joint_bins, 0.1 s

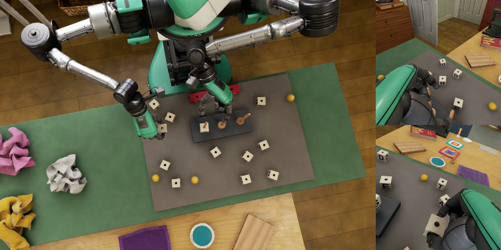R joints 139 84 -114 138 -106 59 -110, 470 -188 914, 3 34 -94, 100 -6 1, 16, tips 15 25 124, 15 66 125, 7 45 62, -10 42 56, -22 42 51. L joints 149 18 -100 117 -94 99 -14, 475 -9 1035, 51 -28 -81, -47 -88 1, 38, tips 15 -10 124, 15 -83 125, 7 -44 74, -10 -41 66, -22 -40 60. Torso joints 139. Base. Camera 602 -119 1865, -13 3 -99, 19 98 0

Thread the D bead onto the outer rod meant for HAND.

131 115 132 127 126 139 151 1 128 128 128 128 128 128 128 128 128 128 128 128 128 128 128 121 142 126 130 116 116 108 100 128 128 128 128 128 128 128 128 128 128 128 128 128 128 128 128 128 128 128
